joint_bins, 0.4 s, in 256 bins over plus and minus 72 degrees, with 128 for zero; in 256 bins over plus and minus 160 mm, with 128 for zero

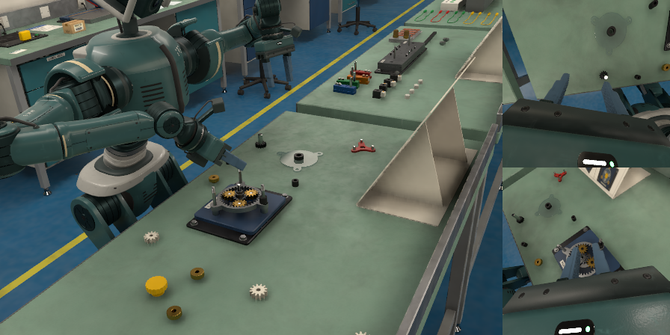R joints 106 68 -105 133 -85 39 -2, 395 -114 153, 31 66 -69, 90 -43 0, 24. L joints 148 97 -116 142 -73 104 29, 272 325 190, 19 -7 -98, -35 -94 0, 61. Torso joints 360. Base. Camera 976 -948 669, -48 74 -46, 85 52 -6

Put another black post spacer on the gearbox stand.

128 127 128 127 128 128 128 55 127 128 127 127 127 127 127 142 128 67 104 128
